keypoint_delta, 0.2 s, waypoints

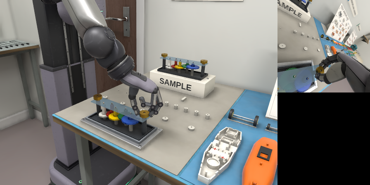R 13 264 486, 0 100 0, 100 0 0, 20, tips 13 23 105, 20 55 106, 5 57 106, -8 34 55. Base. Camera 342, 0 40 92, 100 0 0

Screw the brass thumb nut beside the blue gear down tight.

R500500500517501500482501500t502517494i499492497m500492496r500500497 B500500500
